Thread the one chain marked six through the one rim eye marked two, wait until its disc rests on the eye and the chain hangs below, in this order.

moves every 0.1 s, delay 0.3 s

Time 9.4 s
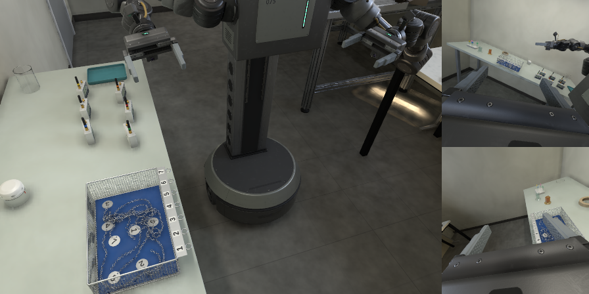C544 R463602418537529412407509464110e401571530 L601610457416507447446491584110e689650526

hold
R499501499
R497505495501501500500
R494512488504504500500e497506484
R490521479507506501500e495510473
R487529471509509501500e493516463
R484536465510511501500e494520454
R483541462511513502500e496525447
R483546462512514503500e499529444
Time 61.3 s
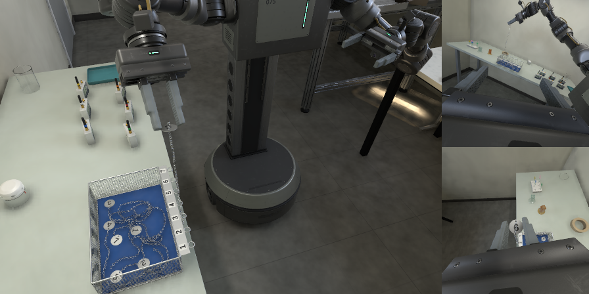C544 R478586346526568431411489456029e440564445 L601610457416507447446490584110e689650526

R502500499
R501500500
hold
R500502500
R500505500
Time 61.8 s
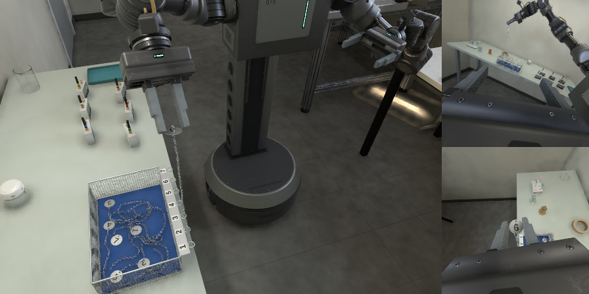C544 R480586345525568431411489456029e441564444 L601610457416507447446490584110e689650526

R500507500
R499508500
R500508501
R501509501
R501510501
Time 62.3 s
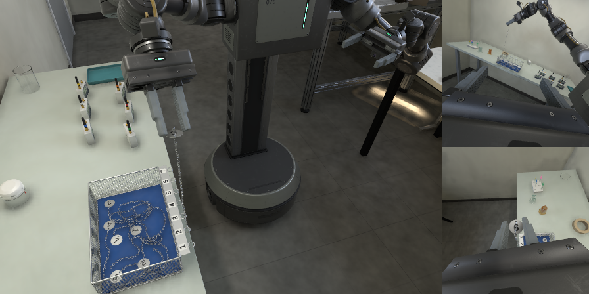C544 R480588345525568431411489457029e441565444 L601610457416507447446490584110e689650526

R501510501
R500511501
R500512501
R500515500
R501517500
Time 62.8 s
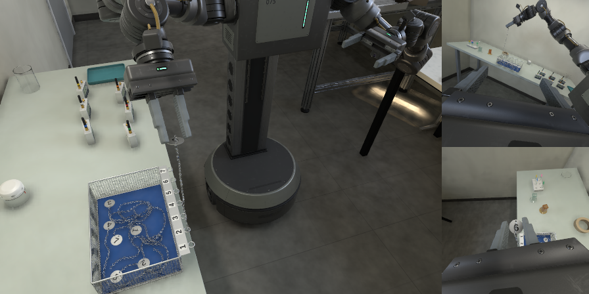C544 R480593345525568431411489457029e438568444 L601610457416507447446490584110e689650526

R501521500
R500526501
R499534501
R499540500
R500544500
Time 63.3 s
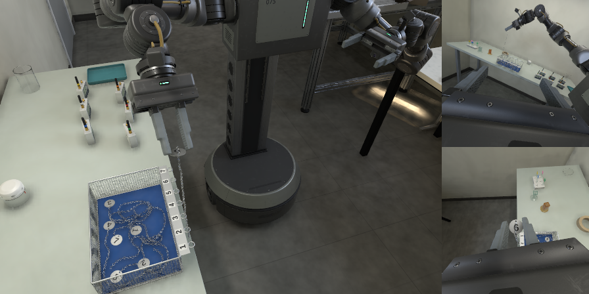C544 R480600345525568431411489457029e436572444 L601610457416507447446490584110e689650526

R500545500e491520502
R501545500e492518503
R501544498
R501544497501500500500
R501544495502500500500
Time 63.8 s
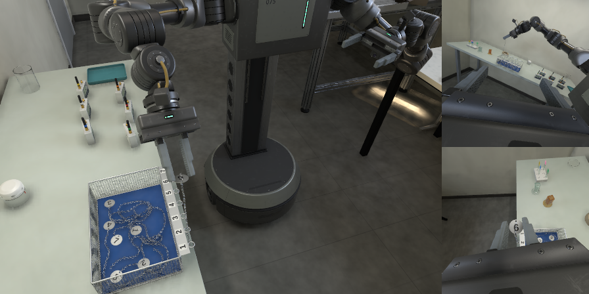C544 R480619345525568431411489457029e431582445 L601610457416507447446490584110e689650526

R502544494502500501500
R502544493502500501500
R502537494502500501500
R502529495
R501520497501500500500
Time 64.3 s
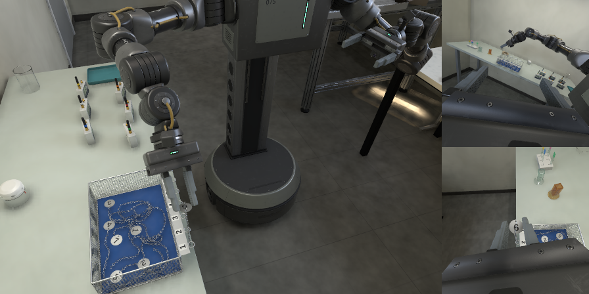C544 R481641343525569433411490456029e432591443 L601610457416507447446490584110e689650525

R500513499
R501506500
R501502500
hold
hold
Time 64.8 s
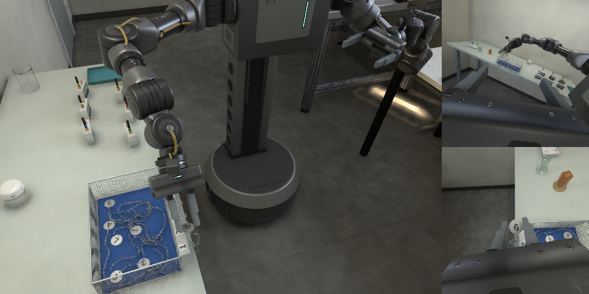C544 R481655341524571434411490456029e435596441 L601610457416507447446490584110e689650526

hold
hold
hold
hold
hold
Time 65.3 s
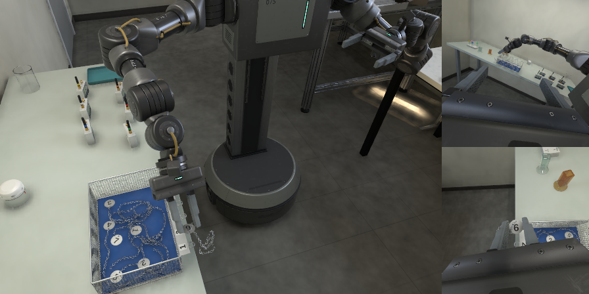C544 R482655341525571434411490456029e435597440 L601610457416507447446490584110e689650526

hold
hold
hold
hold
hold
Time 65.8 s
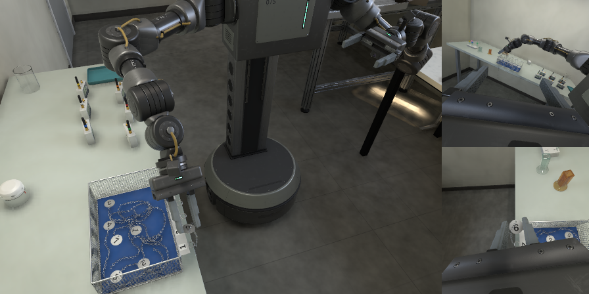C544 R482655341525571434411490456029e435597440 L601610457416507447446490584110e689650526

hold
hold
hold
hold
hold
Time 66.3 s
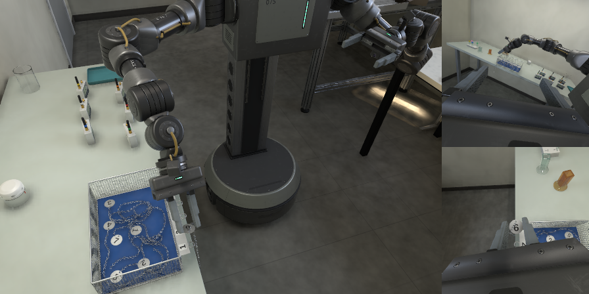C544 R482655341525571434411490456029e435597440 L601610457416507447446490584110e689650526

hold
hold
hold
hold
hold
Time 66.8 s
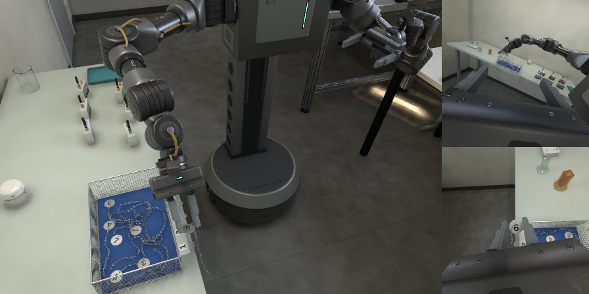C544 R482655341525571434411490456029e435597440 L601610457416507447446490584110e689650526

hold
hold
hold
hold
hold
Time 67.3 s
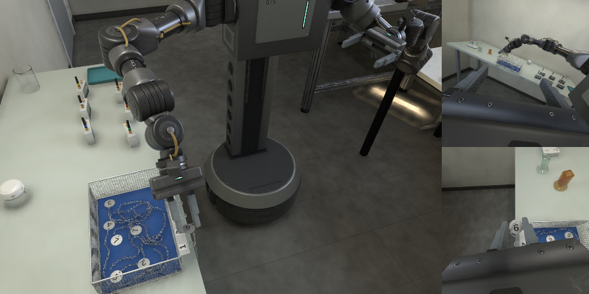C544 R482655341525571434411490456029e435597440 L601610457416507447446490584110e689650526

hold
hold
hold
hold
hold
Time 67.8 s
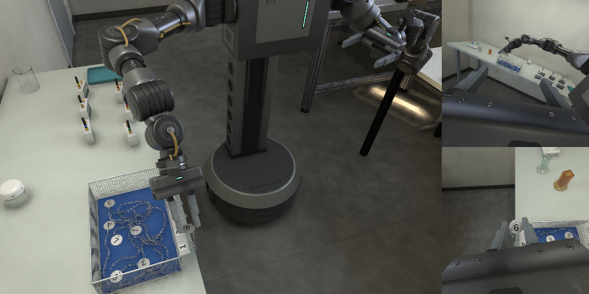C544 R482655341525571434411490456029e435597440 L601610457416507447446490584110e689650526

hold
hold
hold
hold
hold
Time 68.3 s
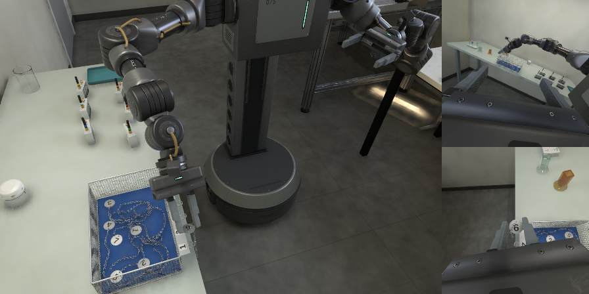C544 R482655341525571434411490456029e435597440 L601610457416507447446490584110e689650526

hold
hold
hold
hold
hold
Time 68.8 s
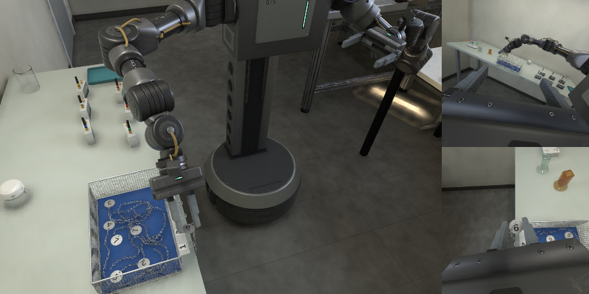C544 R482655341525571434411490456029e435597440 L601610457416507447446490584110e689650526

hold
hold
hold
hold
hold
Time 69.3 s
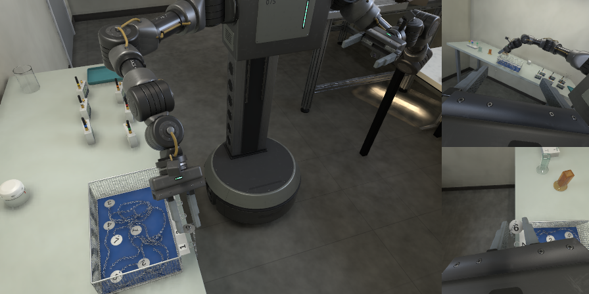C544 R482655341525571434411490456029e435597440 L601610457416507447446490584110e689650526

hold
hold
hold
hold
hold
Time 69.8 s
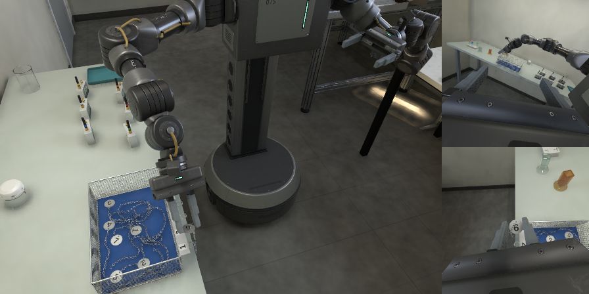C544 R482655341525571434411490456029e435597440 L601610457416507447446490584110e689650526

hold
hold
hold
hold
hold
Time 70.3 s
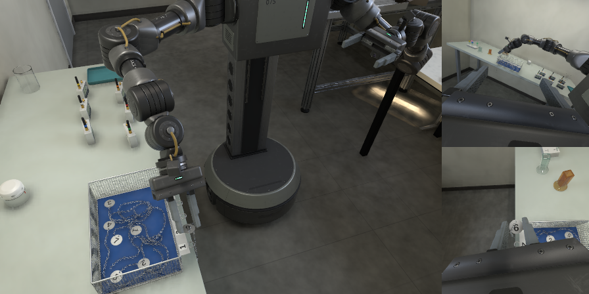C544 R482655341525571434411490456029e435597440 L601610457416507447446490584110e689650526

hold
hold
R500491501
R500481501
R500466500
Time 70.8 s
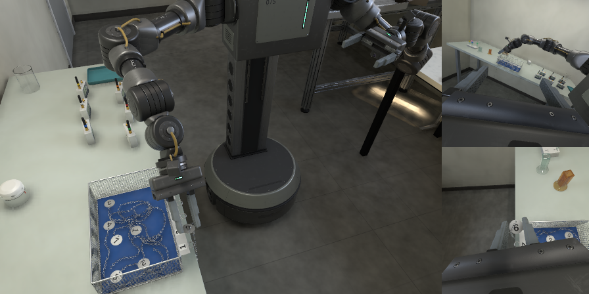C544 R482655341525571434411490456029e435597440 L601610457416507447446490584110e689650526

R500457500499500500500
R500448500
R500444501499500500500e502472502
R500442500e506470500
R500442500499500500500e507470501
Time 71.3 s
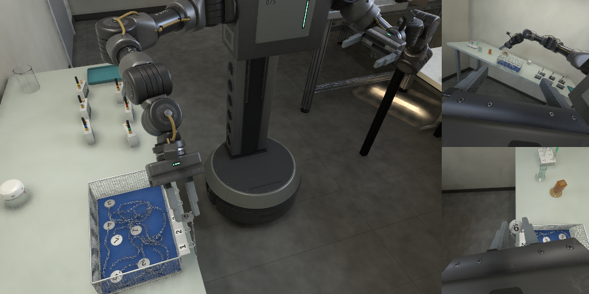C544 R482642341525571434411490456029e434592441 L601610457416507447446490584110e689650526

R501442500
R500442500499500500500
R500443500499500500500
R500446500499500500500
R500453500
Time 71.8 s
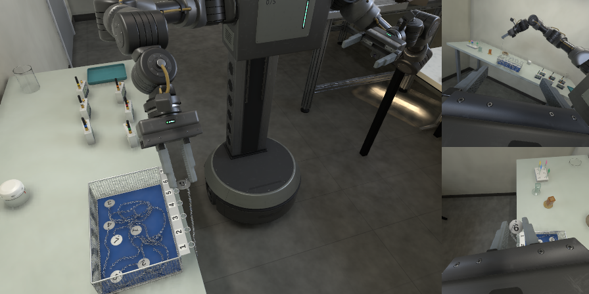C544 R482614341525569433411490456029e437579442 L601610457416507447446490584110e689650526

R500463500499500500500
R500474500
R500481500
R500485500
R500487500
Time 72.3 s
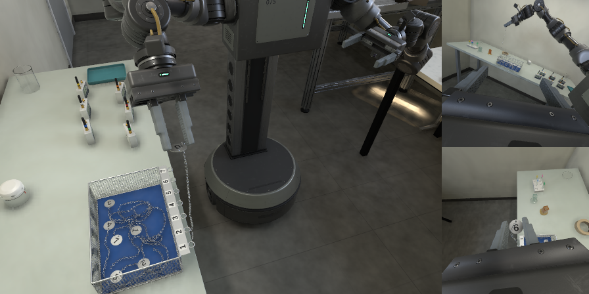C544 R482591341526568431411489456029e443566442 L601610457416507447446490584110e689650525

R499491500
R497496499
R495500498
R493500498
R493500498
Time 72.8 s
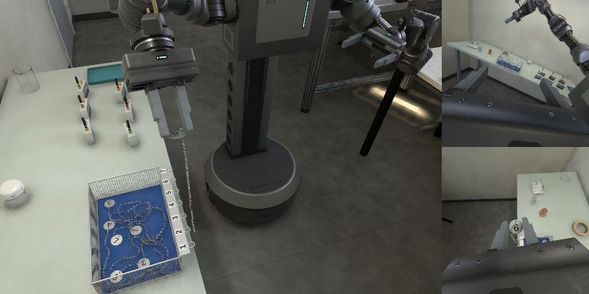C544 R481585341525568431411489456029e446562442 L601610457416507447446490584110e689650525

R493500498
R493500498
R493500498
R493500497
R493500497
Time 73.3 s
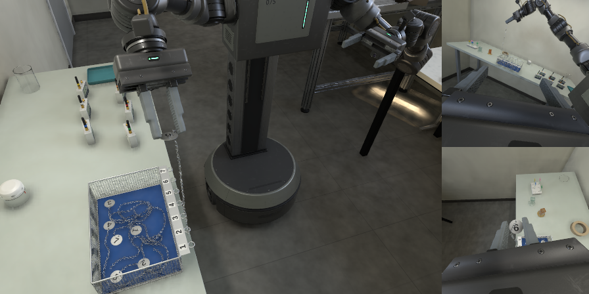C544 R478585340526568431411489456029e446562442 L601610457416507447446490584110e689650525

R494500498
R496500499
R497499500
hold
hold
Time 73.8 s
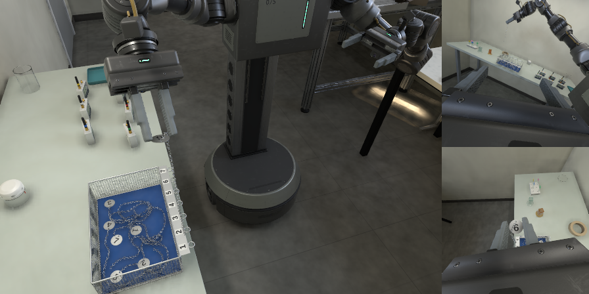C544 R475585339526568431411489456029e447561442 L601610457416507447446490584110e689650525

hold
R501500500
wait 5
R500500501
R500500502
R501500503
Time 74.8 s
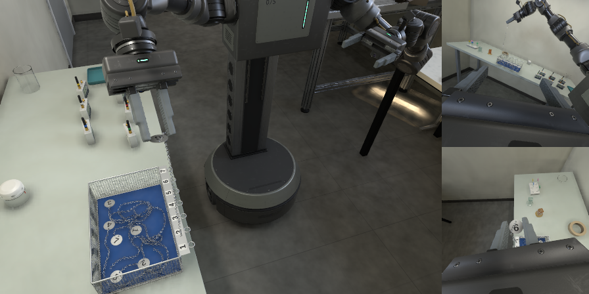C544 R475585339525568431411489456029e447561442 L601610457416507447446490584110e689650525

R501500504
R502500506
R502500507
R503500507
R503500507
R503500507
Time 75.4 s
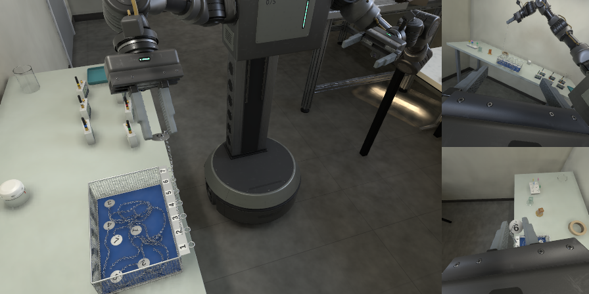C544 R475585340525568431411489456029e445562442 L601610457416507447446490584110e689650525

R503501507
R503501506
R503501506
hold
R501500503
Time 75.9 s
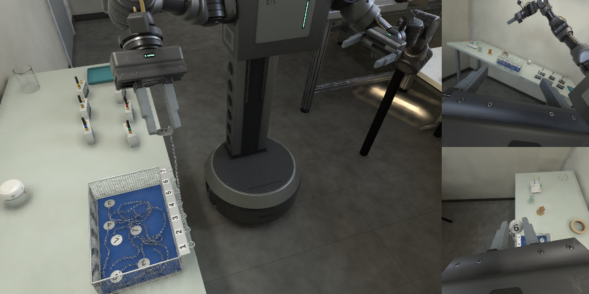C544 R477586344525568431411489456029e441563444 L601610457416507447446490584110e689650525

hold
hold
R500502500
R500504500
R500507500
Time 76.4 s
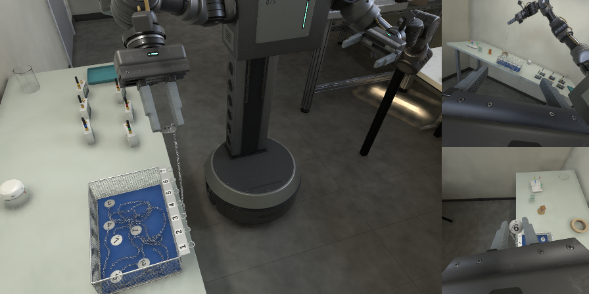C544 R477586345525568431411489456029e440563445 L601610457416507447446490584110e689650525

R500508500
R500509500
R500509500
R500509500
R500510500
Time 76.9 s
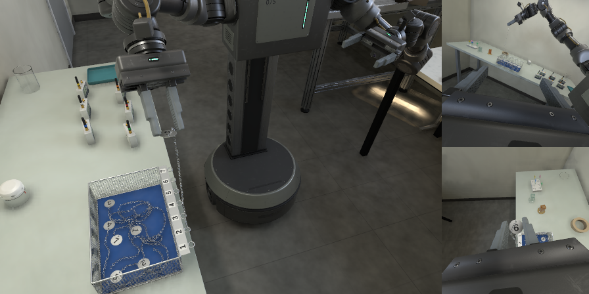C544 R477589345525568431411489456029e439565445 L601610457416507447446490584110e689650525

R500511500
R501513500
R502514501
R503517501
R503521502
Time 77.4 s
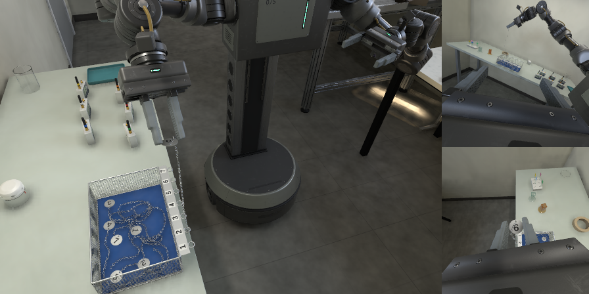C544 R477594345525568431411489456029e437568445 L601610457416507447446490584110e689650525

R503527501
R503534501
R501541501e489520502
R501545501e489520503
R500545500e491520502
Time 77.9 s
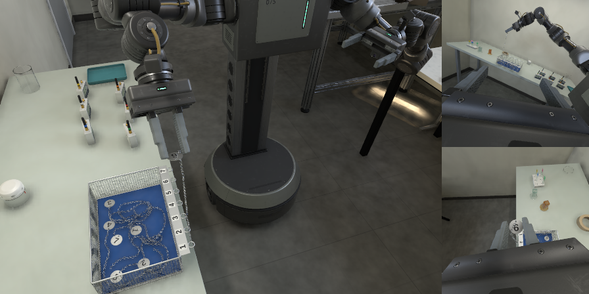C544 R479606346525568431411489456029e434575445 L601610457416507447446490584110e689650525

R500545499e493521501
R501544498e495520500
R501544497501500500500
R502545496502500500500
R502546494502500501500
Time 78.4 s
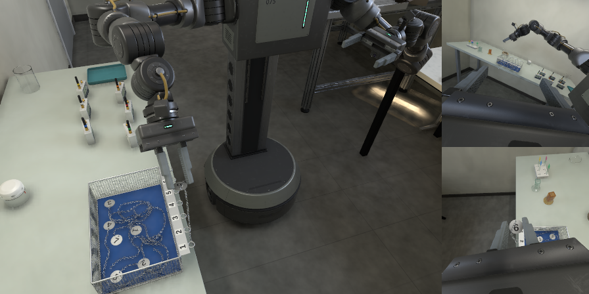C544 R479626345525568431411489456029e430583445 L601610457416507447446490584110e689650526

R502544493502500501500
R502537494502500501500
R502530496
R502520497501500500500
R500513499
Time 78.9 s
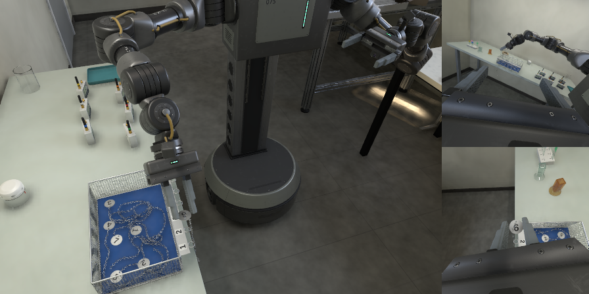C544 R480647343525571434411490456029e432592443 L601610457416507447446490584110e689650526

R500506500
hold
R500500500
hold
hold
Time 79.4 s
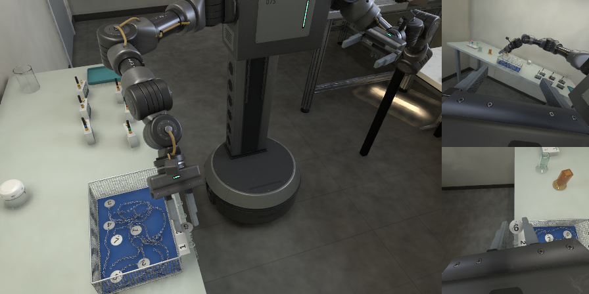C544 R481655342525572435411490456029e434596441 L601610457416507447446490584110e689650526

hold
hold
hold
hold
hold
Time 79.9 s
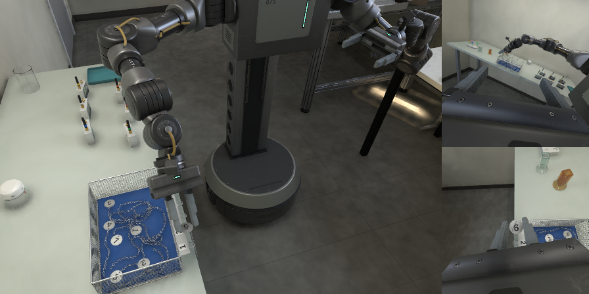C544 R481655342525572435411490456029e434596441 L601610457416507447446490584110e689650526

hold
hold
hold
hold
hold
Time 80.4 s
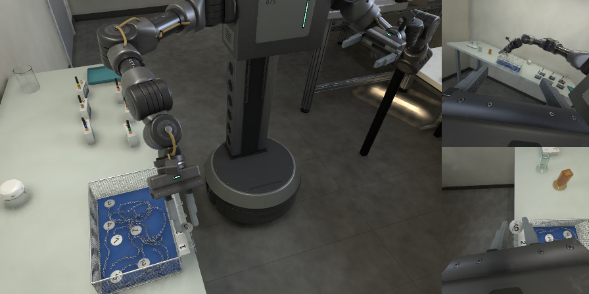C544 R481655342525572435411490456029e434596441 L601610457416507447446490584110e689650526

hold
hold
hold
hold
hold
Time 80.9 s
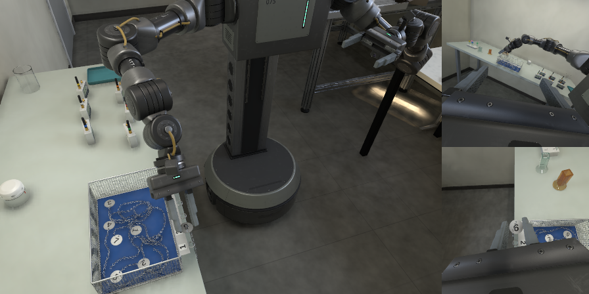C544 R481655342525572435411490456029e434596441 L601610457416507447446490584110e689650526

hold
hold
hold
hold
hold
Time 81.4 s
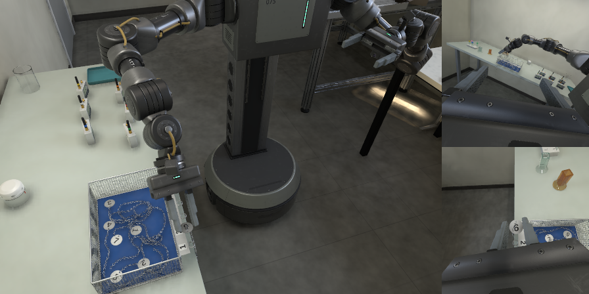C544 R481655342525572435411490456029e434596441 L601610457416507447446490584110e689650526

hold
hold
hold
hold
hold
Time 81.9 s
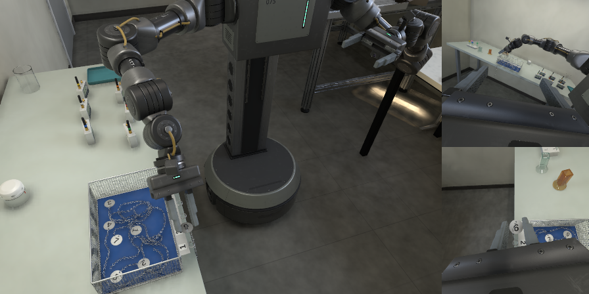C544 R481655342525572435411490456029e434596441 L601610457416507447446490584110e689650526

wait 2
R500491500
R500481500
R500466500
R500457501499500500500
R500447500
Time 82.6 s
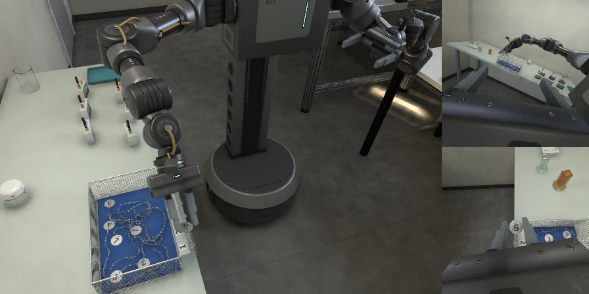C544 R481653342525571434411490456029e434596441 L601610457416507447446490584110e689650526

R500444500499500500500e502472503
R500442500
R501443501499500500500
R501442500
R500443500499500500500
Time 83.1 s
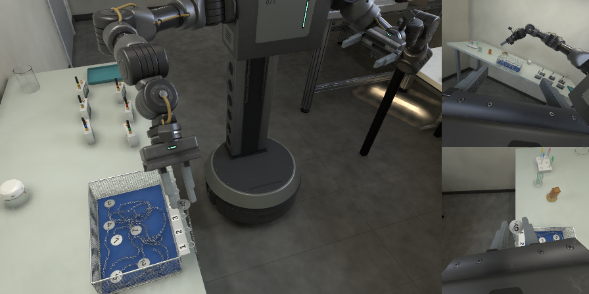C544 R480631342525570433411490456029e434587442 L601610457416507447446490584110e689650526

R500443500
R501445500499500499500
R500453500
R500463500499501500500
R500474500
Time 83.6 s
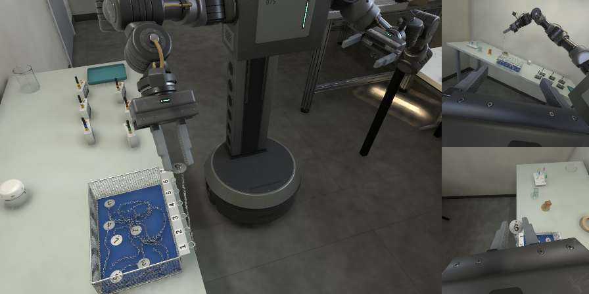C544 R480603342525569432411490456029e438573442 L601610457416507447446490584110e689650526

R500482500
R500485500
R499487500
R499491499499500500500
R498496499
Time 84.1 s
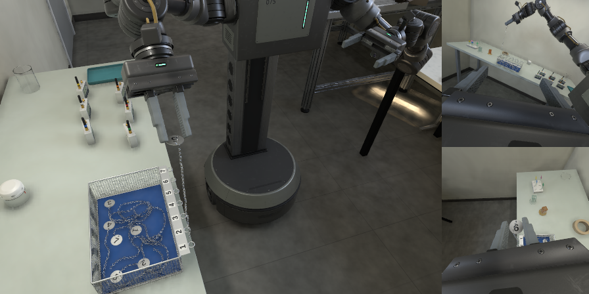C544 R481588342525568432411489456029e444564442 L601610457416507447446490584110e689650526

R497500498
R495501498
R495500497
R495500497
R496499497
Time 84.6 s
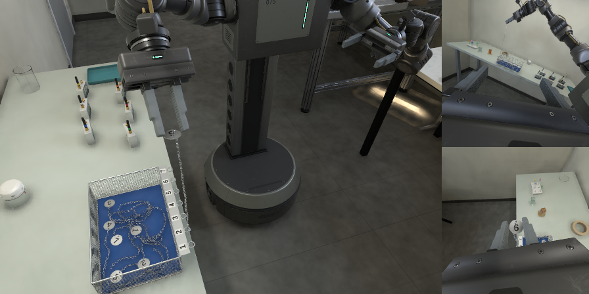C544 R480585341525568431411489457029e445562442 L601610457416507447446490584110e689650526

R495500498
R495500498
R495500498
R496500498
R497500498
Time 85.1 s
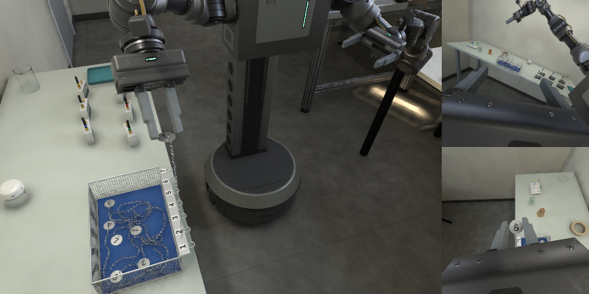C544 R477585340525568431411489457029e446562442 L601610457416507447446490584110e689650526

hold
hold
hold
hold
hold
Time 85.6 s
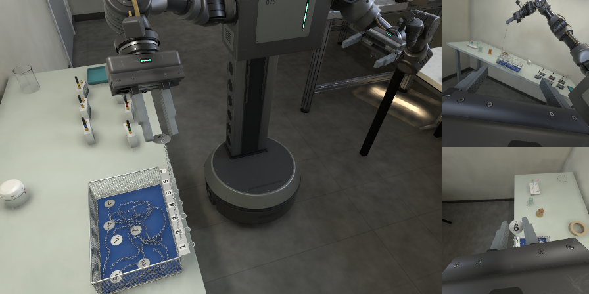C544 R476585339525568431411489457029e446562442 L601610457416507447446490584110e689650526

hold
hold
hold
hold
hold
